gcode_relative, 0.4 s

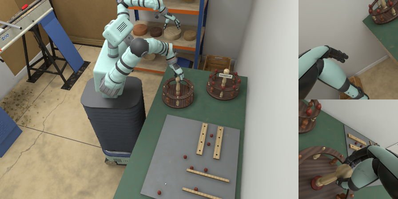R 457 -55 1046, -1 0 -100, 65 -76 -1, 27, tips 13 19 104, 20 59 105, 5 59 105. L 401 370 1147, 0 0 -100, -100 0 0, 81, tips 13 10 103, 18 -89 104, 3 -90 105. Base. Camera 452 -1070 2014, -12 65 -75, 99 10 -8

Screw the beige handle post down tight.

T1 G91 G1 X-0.1 Y0.3 Z0.0 A0.0 B0.0 C0.0 S35.4
T1 M100 (thumb) -2.6 -18.7 3.5
T1 M100 (index) 1.2 11.4 1.5
T1 M100 (middle) 0.2 12.2 2.7
T2 G91 G1 X0.0 Y0.3 Z-0.1
